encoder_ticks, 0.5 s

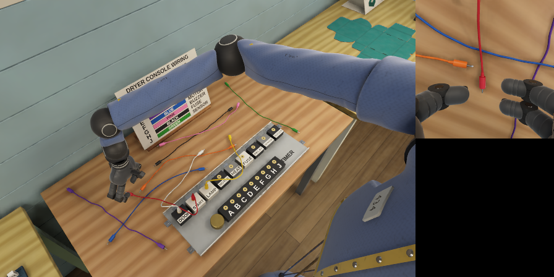R joints 74 20 -93 79 -73 -14 49, 828 -17 72, 5 7 -100, -13 99 6, 40, tips 0 -32 159, 15 30 160, -15 31 160. Torso joints 893. Base. Camera 307 243 1031, 31 -52 -80, -87 -49 -2
2885,2278,987,2948,1215,1886,2607,40,0,-32,159,15,30,160,-15,31,160,893,0,0,2048

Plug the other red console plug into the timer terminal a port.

2869,2257,954,2913,1247,1863,2575,40,0,-32,159,15,31,160,-15,31,160,894,0,0,2048
